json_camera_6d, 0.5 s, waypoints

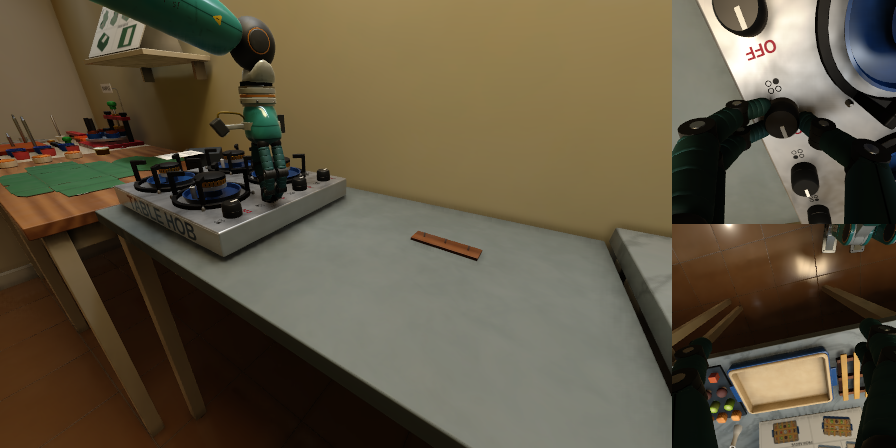R 399 106 -291, 0 90 44, -71 -31 63, 126, tips 0 -75 146, 12 74 147, -12 74 147. L -130 -67 513, 1 91 41, -57 -33 75, 21, tips 0 19 144, 12 -19 146, -12 -19 146. Base. Head 45 26. Camera 241, 0 -90 -44
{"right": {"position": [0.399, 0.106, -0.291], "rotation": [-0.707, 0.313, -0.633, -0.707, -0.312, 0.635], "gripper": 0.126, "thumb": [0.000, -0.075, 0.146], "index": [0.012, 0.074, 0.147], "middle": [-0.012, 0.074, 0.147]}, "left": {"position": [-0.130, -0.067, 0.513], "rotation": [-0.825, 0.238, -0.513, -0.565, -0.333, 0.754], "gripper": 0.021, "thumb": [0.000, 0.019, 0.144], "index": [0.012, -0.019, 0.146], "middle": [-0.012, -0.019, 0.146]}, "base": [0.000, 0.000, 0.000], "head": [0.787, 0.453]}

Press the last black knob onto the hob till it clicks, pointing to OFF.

{"right": {"position": [0.398, 0.106, -0.291], "rotation": [-0.707, 0.313, -0.633, -0.707, -0.312, 0.635], "gripper": 0.126, "thumb": [0.000, -0.075, 0.146], "index": [0.012, 0.074, 0.147], "middle": [-0.012, 0.074, 0.147]}, "left": {"position": [-0.130, -0.058, 0.517], "rotation": [-0.825, 0.238, -0.513, -0.565, -0.333, 0.754], "gripper": 0.006, "thumb": [0.000, -0.008, 0.131], "index": [0.012, 0.004, 0.137], "middle": [-0.012, 0.004, 0.136]}, "base": [0.000, 0.000, 0.000], "head": [0.784, 0.453]}
